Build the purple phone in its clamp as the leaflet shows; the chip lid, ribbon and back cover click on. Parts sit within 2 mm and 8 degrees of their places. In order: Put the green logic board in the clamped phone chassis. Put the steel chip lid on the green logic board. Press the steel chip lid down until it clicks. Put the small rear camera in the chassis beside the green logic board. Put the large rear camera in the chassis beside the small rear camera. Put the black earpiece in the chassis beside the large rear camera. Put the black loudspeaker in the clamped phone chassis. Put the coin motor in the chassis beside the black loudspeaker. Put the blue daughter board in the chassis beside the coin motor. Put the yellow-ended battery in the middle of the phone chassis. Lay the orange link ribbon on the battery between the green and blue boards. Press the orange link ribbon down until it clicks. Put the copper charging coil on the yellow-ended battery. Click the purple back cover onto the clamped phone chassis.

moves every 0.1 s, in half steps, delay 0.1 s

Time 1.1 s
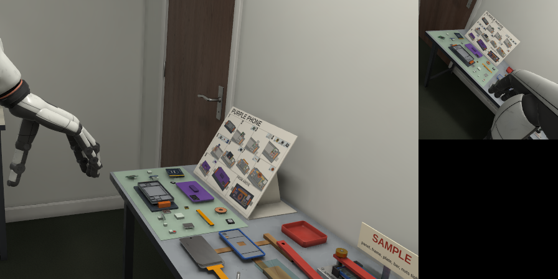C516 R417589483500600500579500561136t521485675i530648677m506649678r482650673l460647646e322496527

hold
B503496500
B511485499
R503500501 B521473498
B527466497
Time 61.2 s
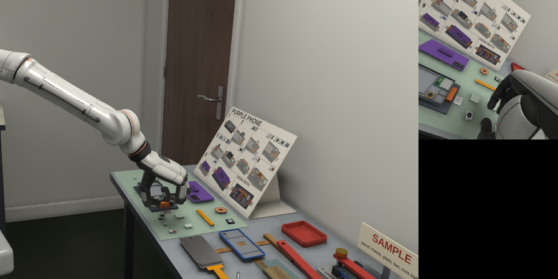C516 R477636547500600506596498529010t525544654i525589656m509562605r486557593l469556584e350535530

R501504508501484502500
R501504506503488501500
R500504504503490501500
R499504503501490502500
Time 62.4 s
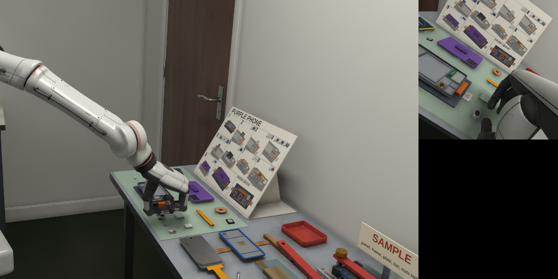C516 R477644549497600506590500544010t524544654i525589656m509562605r486557593l469556585e358537530

R499498498
hold
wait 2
R490506513500498500500
R484514524
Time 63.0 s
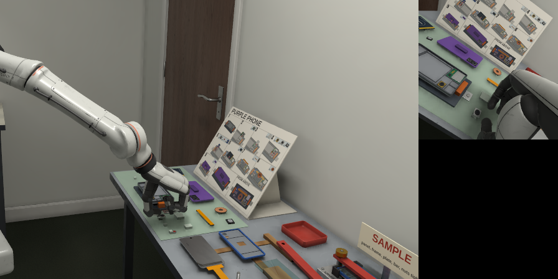C516 R477644549497600506590500544010t524544654i525589656m509562605r486557593l469556585e358537530

R486518523500498500500
R492516512
R497510503
hold
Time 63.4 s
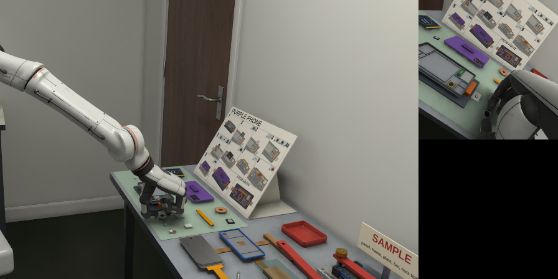C516 R475648553497600506589500545010t524544654i525589656m509562605r486557593l469556585e358537531

hold
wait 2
Rt500505500i501495500
hold
Rt500504500i501495500
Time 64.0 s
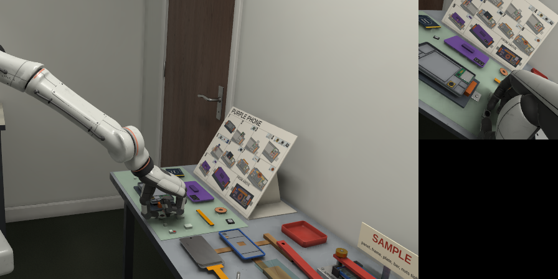C516 R475648553497600506589500545006t525547654i525587656m509562605r486557593l469556585e358537531

Rt500503500i500495500
Ri500495500
Rt500503500i500495500
Rt500500499i500499499
Rt500502498i500497498m500500496r500500497l501500497
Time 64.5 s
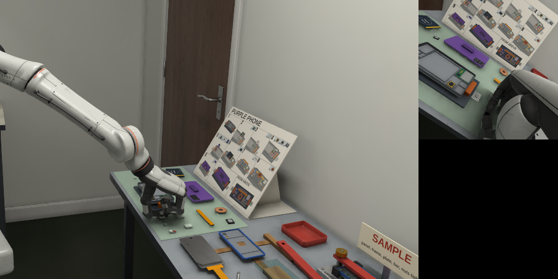C516 R475648553497600506589500545001t524549655i526582657m509562605r486557593l469556585e358537531

Ri501497498r500500496l501501496
Rt501504498i501496498m500500495r500500496
R498496501m500500495r500500496l501501496
R498494501t500504499r500500496
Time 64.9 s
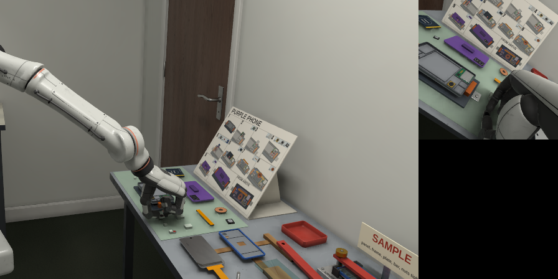C516 R475648553497600506589500545001t524549654i526581657m509562601r486557590l470556581e358537531

R500492500m500500496r500501496l500501497
R499490498m500500496r500501496l500501497
R499488498
R498484501m500501497r500501497l500501497
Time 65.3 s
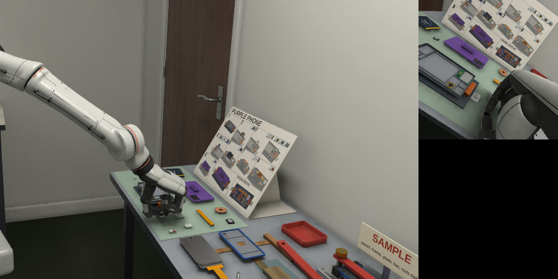C516 R475647553497600506589500545001t524549655i526581657m509562595r486558585l470558577e358537531

R498482501
R500482500t501504498m500501498r499502498
R500486500
hold
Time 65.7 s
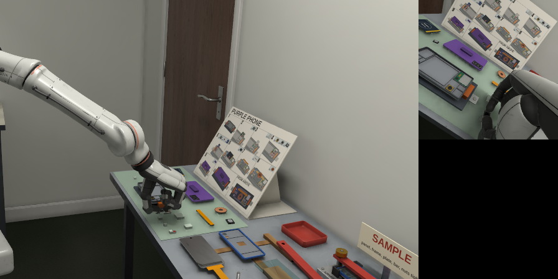C516 R475643553497600506589500545002t524549655i526581657m509563592r486559582l469559574e356536531

hold
hold
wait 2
R492488517503502501500
R485480535503504501500
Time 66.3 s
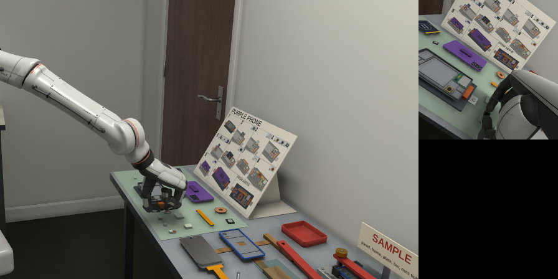C516 R475643553497600506589500545002t525549655i526581657m509563591r486560581l469559574e356536531

R476478554503508501500
R472482567505508502500
R474494566505508502500
R478506555505506502500
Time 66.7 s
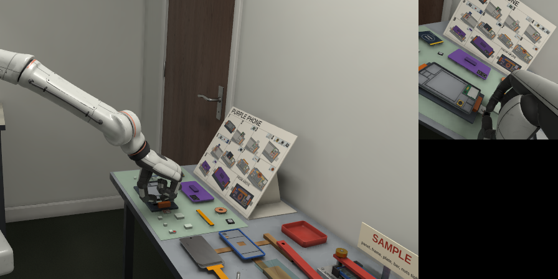C516 R471639562497600509591500541002t525549655i526581657m509563591r485560581l469559574e350535532

R485514535504504500500
R492516517503502501500
R496512506
hold
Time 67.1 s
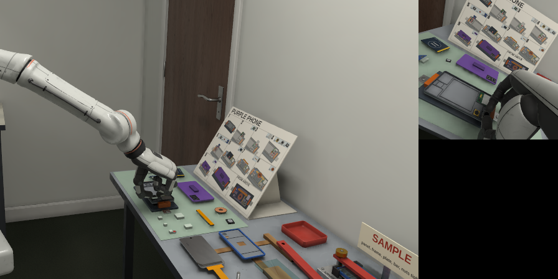C516 R467642573496599512593500537002t525549655i526581657m509563591r485560581l469559574e349535533

R499498498
hold
hold
hold
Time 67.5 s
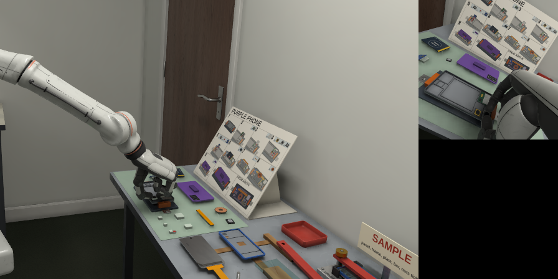C516 R467642573495599512593500538002t525549655i526581657m509563591r485560581l469559574e350535533

hold
R500500500
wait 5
Rt500502499i500498499
Rt499500500i500499500
Rt500499500i500501500
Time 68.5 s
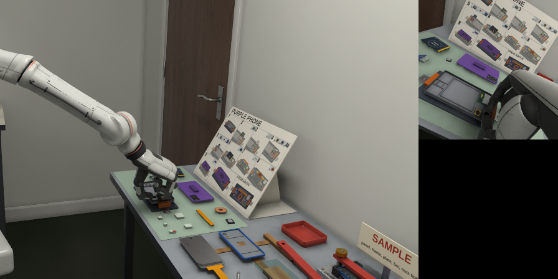C516 R467642573495599512593500538002t525549655i526581657m509563591r485560581l469559574e350535533

Rt500498500i500502500
Rt501497500i500504500m500500501r500500501l500500501
Rt500498500i499505500m500499507r500499502l501497504
Rm500498510r501496505l501497505
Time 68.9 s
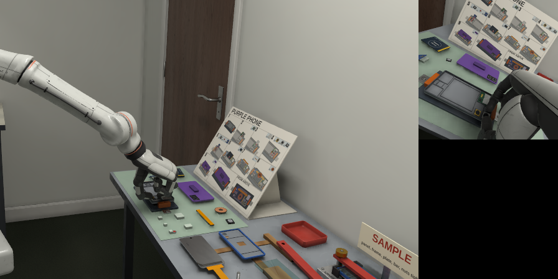C516 R467642573495599512593500538005t525547655i526584657m509563592r486560582l469559574e350535533

Rm500499510r500498508l500499503
R497496499m500500506r500499507l500500502
R497492499r500501505l501500502
R500488496m500500502r500500503l501500502
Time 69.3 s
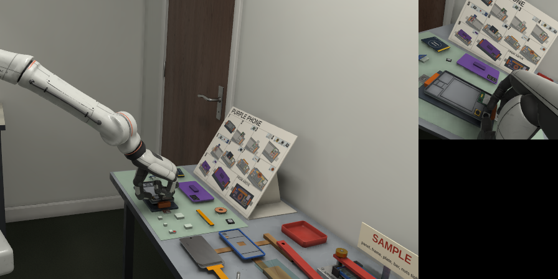C516 R467642573495599512593500538007t524546655i525588657m509562603r486557590l469556579e350535533

R505486487r500500503l501500502
R508488479l500500502
R508492474l500500503
R506496480
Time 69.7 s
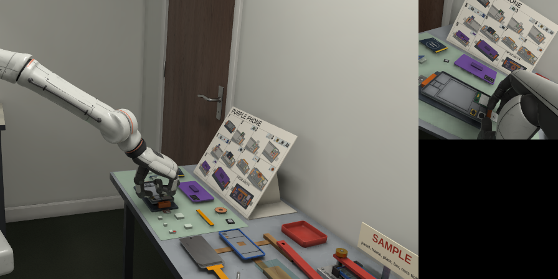C516 R468640571496599512593500537007t524546655i525588657m509561605r486557593l470556581e349535533

Rl501500502
hold
hold
hold
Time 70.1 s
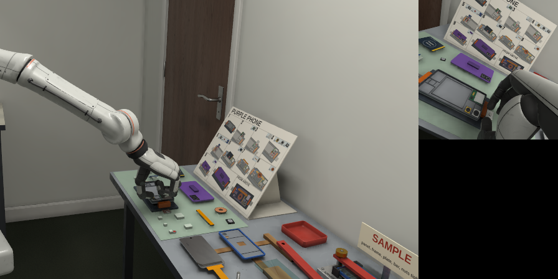C516 R469639568495599512593500538007t524546655i525588657m509561605r486557594l470556584e350535533

hold
R499484498
R499472498
R499476498
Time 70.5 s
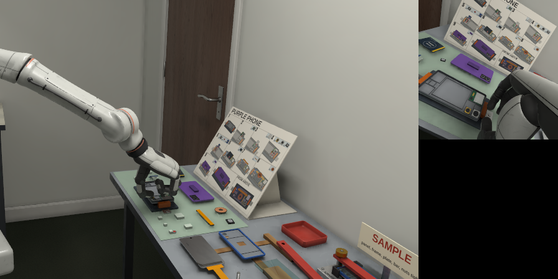C516 R469637568496599512593500537007t524546655i525588657m509561605r486557594l470556584e349535533

hold
hold
hold
Rt500495500i499505500
Rt499489501i498511500
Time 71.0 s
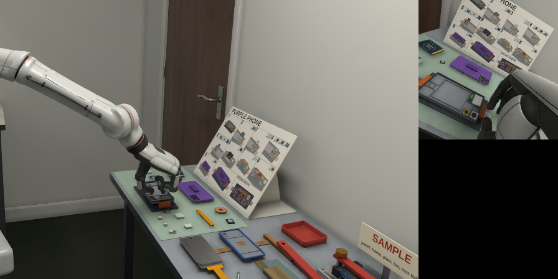C516 R469636568495599512593500538007t524546655i525588657m509561605r486557594l470556584e348535532

Rt498485504i498515504
Rt496484513i497516514
Rt498486518i499511519
Rt500483515i499515514
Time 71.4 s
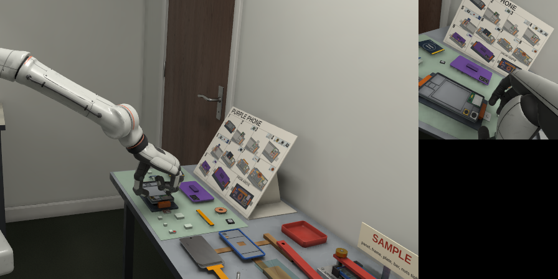C516 R469636568495599512593500538036t521527665i522608668m509562605r486557594l470556584e348535532

Rt501483508i500515506
Rt501484503i500518502
Rt502483500i500518500
R505496507499500498500t503482500i500517500
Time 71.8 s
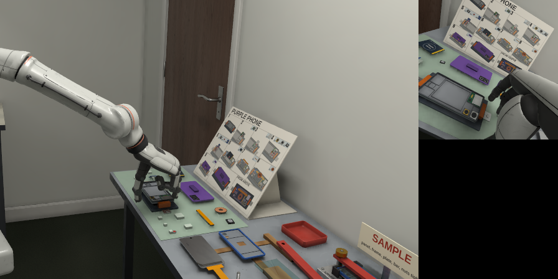C516 R469636568495599512593500538068t522506677i521629678m509562605r486557594l470556584e348535532

R520490520497500497500t499482498i500516498
R534486533493498494500t497488498i500510498
R547490543492496491500t498494499
R551494546491494489500
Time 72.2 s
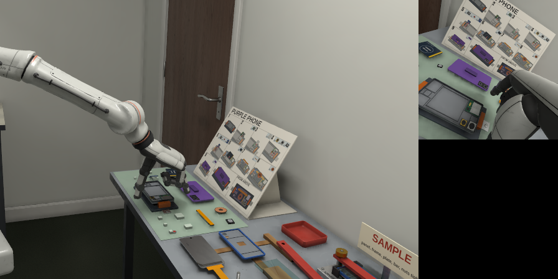C516 R475634573498600508592498539098t522485675i521647677m509562605r486557594l470556584e351535534

R544500542492494491500
R534504533494496492500
R522508521497498493500
R511510510
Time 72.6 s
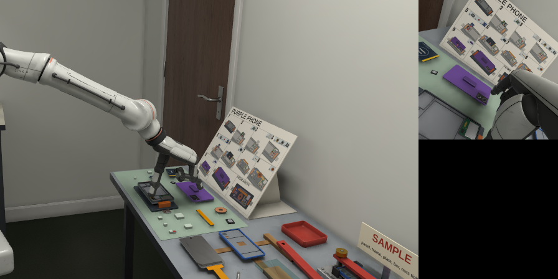C516 R484634581504600502591496542099t522484675i521649676m509562605r486557594l470556584e359537537

R503508503
R500506500
R497504499
hold
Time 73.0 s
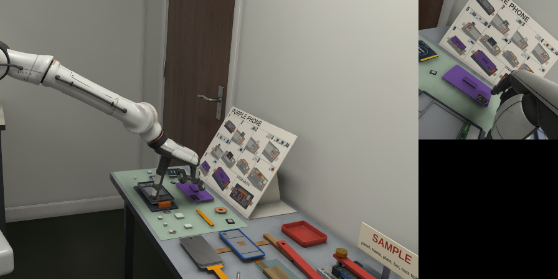C516 R485636582505600502590495542099t522484675i521649676m509562605r486557594l470556584e361538538

R498500501
hold
R497500503
hold
R496500502
